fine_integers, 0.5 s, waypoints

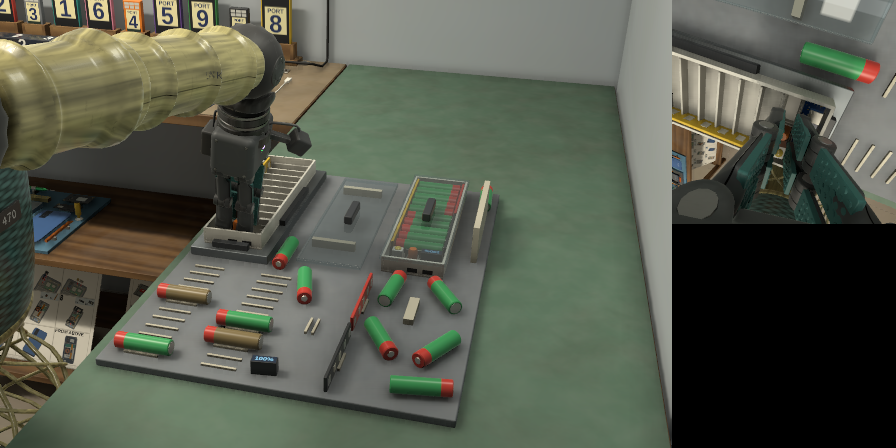R 510 65 57, -16 20 -97, -2 -98 -20, 11. Camera 879 -876 541, -22 87 -44, 97 25 1
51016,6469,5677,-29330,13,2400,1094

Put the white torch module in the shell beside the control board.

50702,6807,5533,-31166,9,96,1
